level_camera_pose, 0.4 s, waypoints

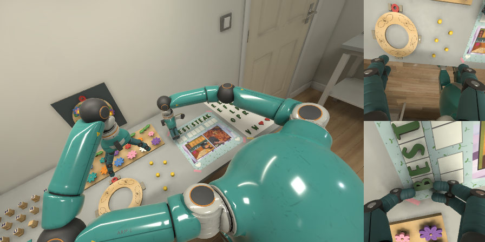R -165 711 628, 1 100 0, 33 -1 -95, 28, tips 0 -24 129, 12 22 130, -12 19 130. L -274 482 332, 1 100 0, 83 -1 56, 126, tips 0 75 145, 12 -74 147, -12 -74 147. Base. Camera 717, -12 69 71, 99 17 0
R459678407501600500533499405028t500500500i500500500m500500500 L431621333501600500583499556126t500500500i500500500m500500500 B500500500

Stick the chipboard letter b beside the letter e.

R459679407501600500532499405026t500501500i500499500 L431620333
